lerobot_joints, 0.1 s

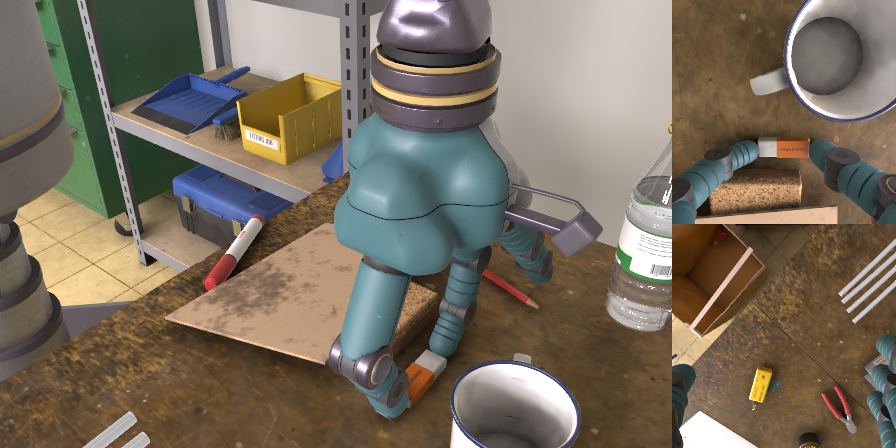R joints -24 56 -12 82 -12 49 -64, 752 30 252, 0 0 -100, 0 100 0, 202, tips 0 -119 232, 37 116 235, 0 116 235, -37 116 235. L joints 25 49 -27 106 21 15 76, 469 592 29, 0 0 -100, 72 -69 0, 57, tips 0 44 232, 37 -163 208, 0 -42 234, -37 -163 208. Torso joints 229. Camera 872 496 436, -84 6 -54, 9 100 -3
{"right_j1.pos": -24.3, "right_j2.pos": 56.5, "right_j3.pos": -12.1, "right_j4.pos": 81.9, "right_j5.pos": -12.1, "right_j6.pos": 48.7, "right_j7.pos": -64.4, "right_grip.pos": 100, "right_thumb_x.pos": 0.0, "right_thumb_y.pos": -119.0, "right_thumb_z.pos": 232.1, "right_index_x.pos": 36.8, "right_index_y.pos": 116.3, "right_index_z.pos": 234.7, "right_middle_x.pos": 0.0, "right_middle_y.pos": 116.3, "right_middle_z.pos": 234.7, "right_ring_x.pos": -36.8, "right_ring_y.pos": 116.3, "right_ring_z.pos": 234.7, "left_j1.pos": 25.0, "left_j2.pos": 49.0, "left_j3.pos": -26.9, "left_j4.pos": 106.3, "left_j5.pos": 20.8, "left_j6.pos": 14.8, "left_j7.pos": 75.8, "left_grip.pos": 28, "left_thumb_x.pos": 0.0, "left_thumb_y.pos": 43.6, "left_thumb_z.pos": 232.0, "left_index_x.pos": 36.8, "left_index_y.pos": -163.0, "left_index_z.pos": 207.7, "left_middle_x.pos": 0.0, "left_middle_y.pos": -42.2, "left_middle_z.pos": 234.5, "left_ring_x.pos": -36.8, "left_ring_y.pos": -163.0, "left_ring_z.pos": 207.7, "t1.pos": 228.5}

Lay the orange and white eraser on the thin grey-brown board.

{"right_j1.pos": -24.3, "right_j2.pos": 56.5, "right_j3.pos": -12.1, "right_j4.pos": 81.9, "right_j5.pos": -12.2, "right_j6.pos": 48.7, "right_j7.pos": -64.4, "right_grip.pos": 100, "right_thumb_x.pos": 0.0, "right_thumb_y.pos": -119.0, "right_thumb_z.pos": 232.1, "right_index_x.pos": 36.8, "right_index_y.pos": 116.3, "right_index_z.pos": 234.7, "right_middle_x.pos": 0.0, "right_middle_y.pos": 116.3, "right_middle_z.pos": 234.7, "right_ring_x.pos": -36.8, "right_ring_y.pos": 116.3, "right_ring_z.pos": 234.7, "left_j1.pos": 24.8, "left_j2.pos": 48.7, "left_j3.pos": -27.1, "left_j4.pos": 106.6, "left_j5.pos": 20.8, "left_j6.pos": 14.8, "left_j7.pos": 75.8, "left_grip.pos": 21, "left_thumb_x.pos": 0.0, "left_thumb_y.pos": 39.6, "left_thumb_z.pos": 231.0, "left_index_x.pos": 36.9, "left_index_y.pos": -153.0, "left_index_z.pos": 215.7, "left_middle_x.pos": 0.0, "left_middle_y.pos": -36.2, "left_middle_z.pos": 233.5, "left_ring_x.pos": -36.9, "left_ring_y.pos": -153.0, "left_ring_z.pos": 215.7, "t1.pos": 228.5}
